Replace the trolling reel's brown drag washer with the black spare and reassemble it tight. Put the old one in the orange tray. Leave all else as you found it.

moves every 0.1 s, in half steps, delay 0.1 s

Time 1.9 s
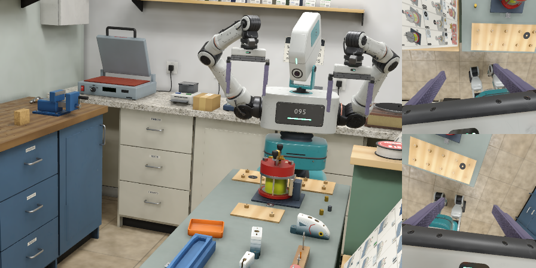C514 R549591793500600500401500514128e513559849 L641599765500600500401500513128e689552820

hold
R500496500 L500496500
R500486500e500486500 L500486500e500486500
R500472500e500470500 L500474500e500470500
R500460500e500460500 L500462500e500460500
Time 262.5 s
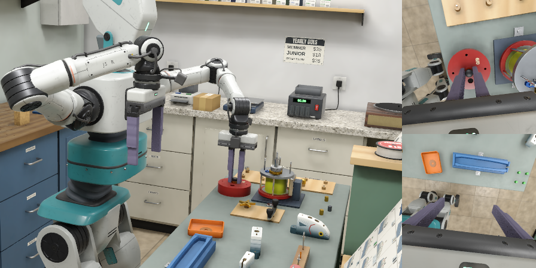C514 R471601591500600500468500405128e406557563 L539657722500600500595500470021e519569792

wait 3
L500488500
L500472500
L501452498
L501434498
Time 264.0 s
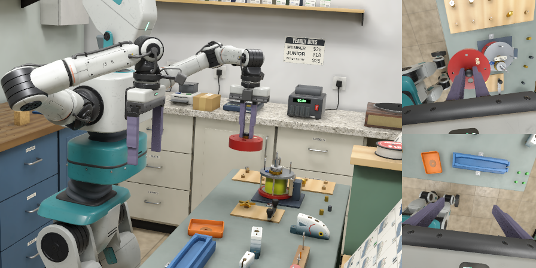C514 R471601591500600500468500405128e406557563 L547613719499600500595500470021e516553788

L581476475
L584498474
L573516477
L557526483
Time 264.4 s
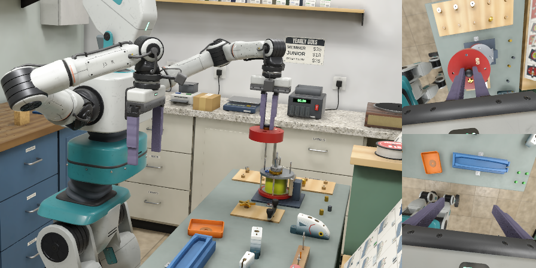C514 R471601591500600500468500405128e406557563 L562606715499600500595501470021e521551774

L537528491e511510476
L519522496e505504489
L507512497e502502497
hold
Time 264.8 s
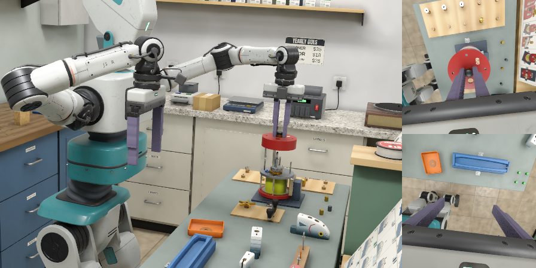C514 R471601591500600500468500405128e406557563 L573612711500600500595500470021e524553768

hold
hold
L500502500
L500508500
L499516502
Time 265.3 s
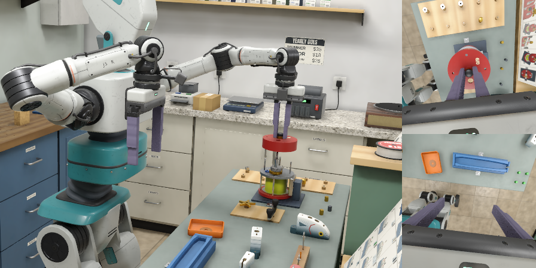C514 R471601591500600500468500405128e406557563 L573613711500600500595500470021e524554768

L499522502
L500528500
L500532500
L500532500
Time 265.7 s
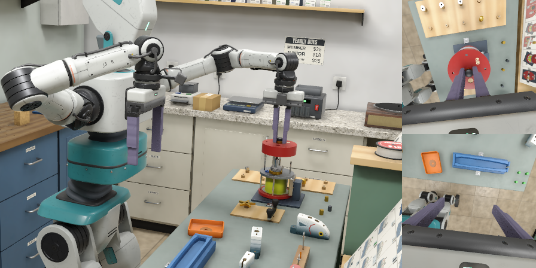C514 R471601591500600500468500405128e406557563 L573617711500600500595500470021e525556769

L500532500
L500532500
L500532500
L500532500
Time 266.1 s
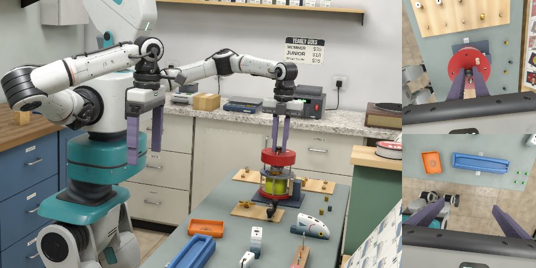C514 R471601591500600500468500405128e406557563 L573625711500600500595500470021e526559770

L500532500
L500526500
L498524499500500500513
hold
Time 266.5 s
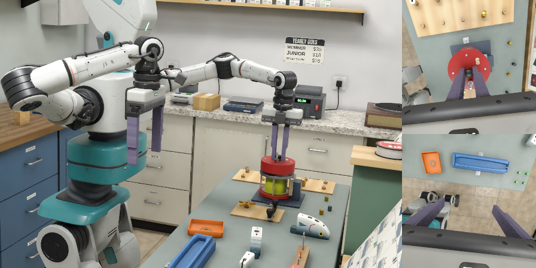C514 R471601591500600500468500405128e406557563 L573632711500600500595500470021e527562770

L499502502
hold
hold
hold
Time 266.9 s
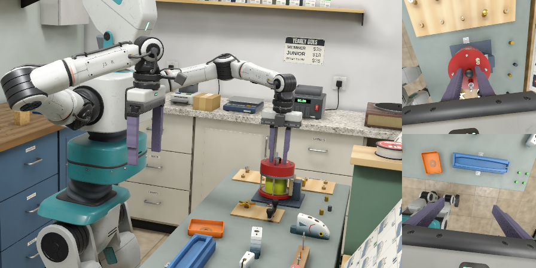C514 R471601591500600500468500405128e406557563 L573634711500600500595500470034e527563770

L500488500
L500474500
L501458498e494476494
L501448498500500500492
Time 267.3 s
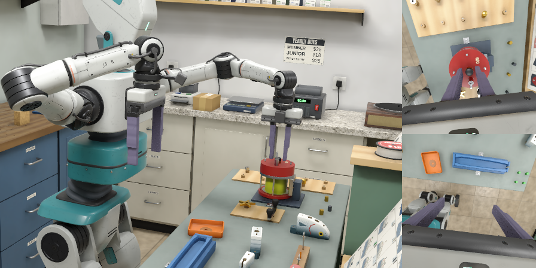C514 R471601591500600500468500405128e406557563 L573630711500600500595500470034e526562770

L500450500
L501462506500498500500
L506478521500492500500
L511492534500482500500
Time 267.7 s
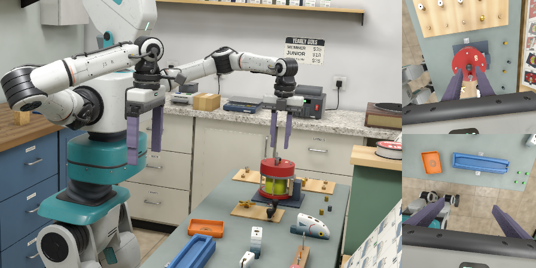C514 R471601591500600500468500405128e406557563 L573620712500600500596500471026e525557770

L516504552500466500500
L522516565500448500500
L525526579500432500500
L527536590500420500500
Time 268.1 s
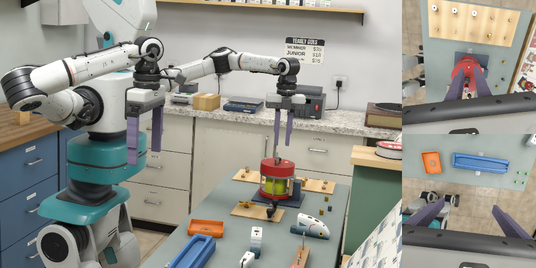C514 R471601591500600500468500405128e406557563 L577622725500600500600500503026e524558776

L531544595500412500500e487516542
L532550596500410500500e488518536
L531556595500410500500e491524532
L527562590500410500500e494528527
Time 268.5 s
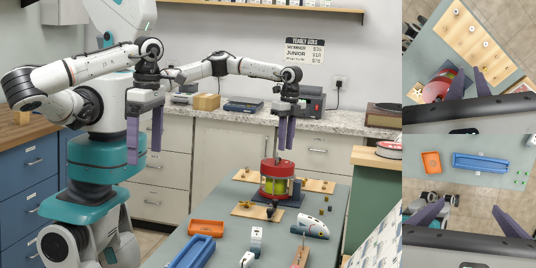C514 R471601591500600500468500405128e405557563 L584632746500600500576500565026e521562785

L523562578501416498500e496526521
L520562564501428498500e498524513
L516556544501444498500
L511550531500460500500
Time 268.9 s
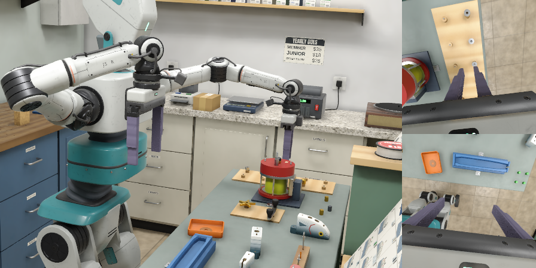C514 R471601591500600500468500405128e406557563 L588645760500600499531501595026e520568790

L506538516500478500500
L501526506501492498500
L500514500501498498500
hold
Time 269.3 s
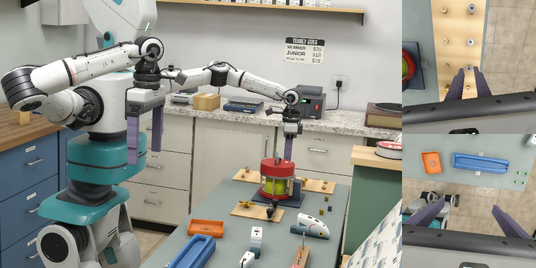C514 R471601591500600500468500405128e406557563 L590654765500600500511500599026e520572790

hold
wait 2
L500510500
L500520500
L500524500
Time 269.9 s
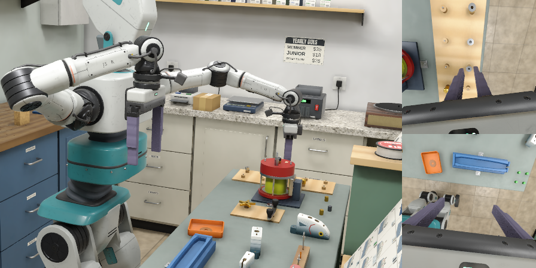C514 R471601591500600500468500405128e406557563 L590655765500600500511500599026e520572790

L500522500
L500520500
L500518500
hold
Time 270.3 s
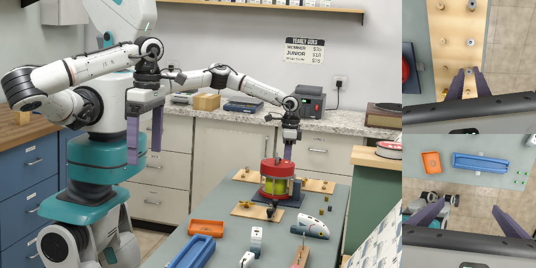C514 R471601591500600500468500405128e406557563 L590660765500600500511500599026e521574789

hold
L500500500500500500482
hold
hold
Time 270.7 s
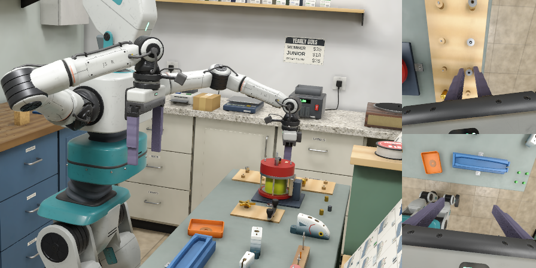C514 R471601591500600500468500405128e406557563 L590661765500600500511500599026e521575789

hold
hold
hold
L500486500
L500470500500498500500
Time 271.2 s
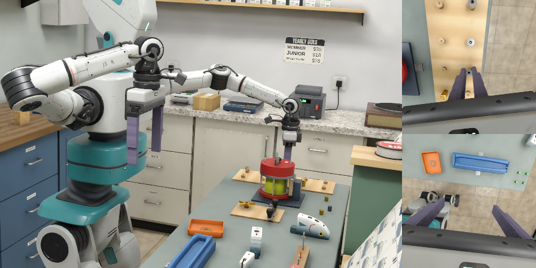C514 R471601591500600500468500405128e406557563 L590661765500600500511500599016e521575789

L497452493500488500500
L493440486500472500500
L483428467500450500500
L473424451501432503500e493458496
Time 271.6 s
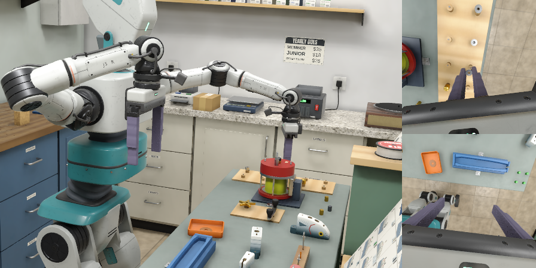C514 R471601591500600500468500405128e406557563 L589651763501600500500500600016e520571790

L463426432501420503500e491452492
L454432417500414500500e494452487
L448442408500412500500
L448452405499410502500
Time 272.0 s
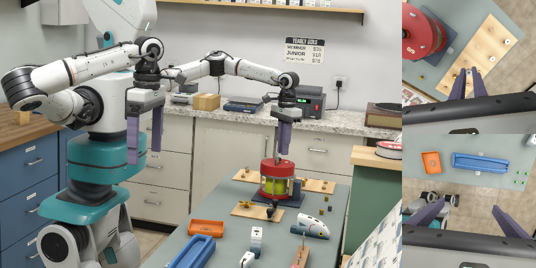C514 R471601591500600500468500405128e406557563 L581635749501600500445500584016e518561789

L449464404498412503500
L449472406499416502500
L454482417499428502500
L461492429499442502500
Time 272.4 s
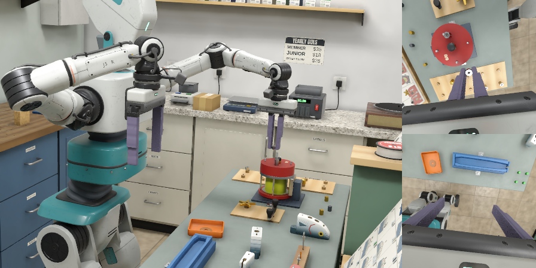C514 R471601591500600500468500405128e406557563 L570626728501600501405501532016e518553782

L470502447499462502500e504480469
L479512462499480502500
L490518479498490499500
L497522493
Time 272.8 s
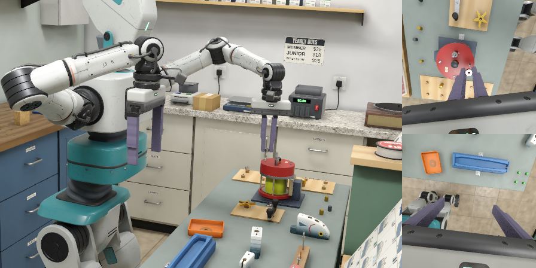C514 R471601591500600500468500405128e406557563 L563626715500600500400500501016e520549775

L498522499
L499520502
L502518501
L502516501
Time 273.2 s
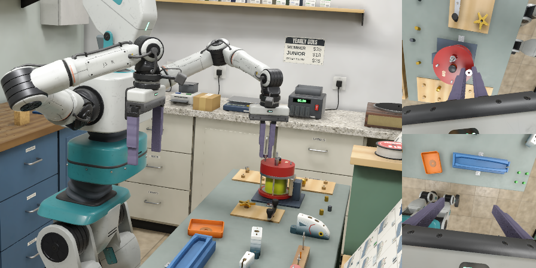C514 R471601591500600500468500405128e406557563 L562631714500600500400500500016e520550775

L500510500
L500504500
hold
hold
L500504500500550500500
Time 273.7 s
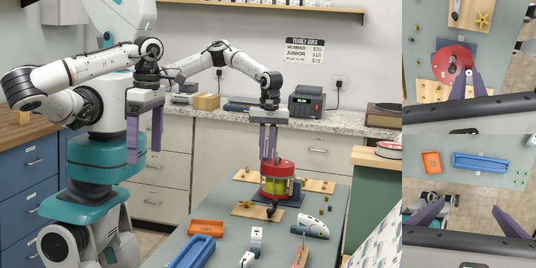C514 R471601591500600500468500405128e406557563 L563633715500600500400500500016e521551775

L500504500500598500500
L500504500500614500500
L500504500500616500500
L500504500500618500500e503512502
